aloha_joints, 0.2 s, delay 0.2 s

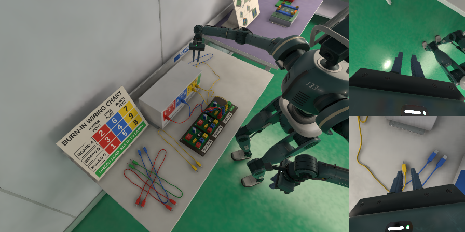R joints 50 66 -42 37 100 -92 -108, 429 -598 70, 14 45 -88, 95 -30 0, 22. L joints -26 104 30 115 103 -83 -7, 382 375 229, 7 -5 -100, -64 -77 -1, 22. Torso joints 417. Base. Camera 833 524 1055, -12 -55 -82, -98 21 1
[-0.453, 1.819, 0.532, 2.016, 1.805, -1.451, -0.131, 0.20, 0.866, 1.149, -0.741, 0.638, 1.750, -1.609, -1.891, 0.20, 0.417, 0.000, 0.000, 0.000]

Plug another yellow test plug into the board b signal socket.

[-0.453, 1.819, 0.532, 2.016, 1.805, -1.452, -0.131, 0.20, 0.865, 1.144, -0.743, 0.634, 1.744, -1.602, -1.891, 0.20, 0.417, 0.000, 0.000, 0.000]
